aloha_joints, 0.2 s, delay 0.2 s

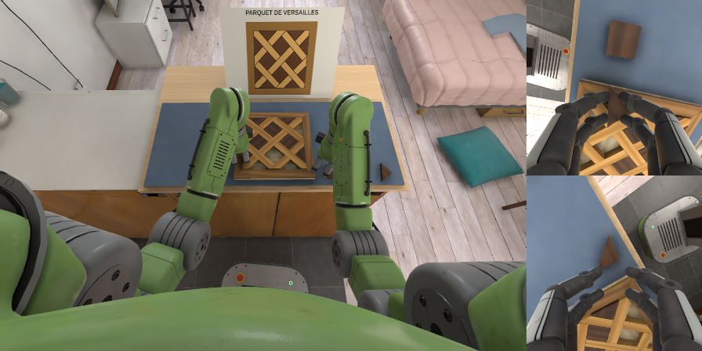R joints -6 -5 37 84 113 156 -35, 474 -153 71, 0 1 -100, -90 43 0, 32, tips 18 -24 146, 18 24 147, -18 24 147, -18 -24 147. L joints -12 -18 62 66 129 134 -19, 483 122 74, 8 2 -100, 94 32 8, 11, tips 19 13 146, 18 -14 146, -18 -15 146, -18 16 147. Torso joints 745. Base. Head 5 64. Camera 94 6 750, 43 4 -90, 9 -100 0
[-0.206, -0.316, 1.086, 1.146, 2.243, 2.332, -0.340, 0.09, 0.019, 0.013, 0.146, 0.018, -0.014, 0.146, -0.018, -0.015, 0.146, -0.018, 0.016, 0.147, -0.110, -0.096, 0.654, 1.469, 1.977, 2.726, -0.619, 0.25, 0.018, -0.024, 0.146, 0.018, 0.024, 0.147, -0.018, 0.024, 0.147, -0.018, -0.024, 0.147, 0.745, 0.000, 0.000, 0.000, 0.095, 1.122]

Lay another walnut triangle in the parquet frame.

[-0.381, -0.335, 1.060, 1.183, 2.262, 2.281, -0.348, 0.00, 0.019, 0.006, 0.143, 0.018, 0.000, 0.141, -0.018, -0.003, 0.141, -0.018, 0.001, 0.141, -0.027, -0.061, 0.524, 1.546, 2.002, 2.691, -0.325, 0.25, 0.018, -0.023, 0.146, 0.018, 0.024, 0.147, -0.018, 0.024, 0.146, -0.018, -0.024, 0.147, 0.746, 0.000, 0.000, 0.000, 0.095, 1.122]
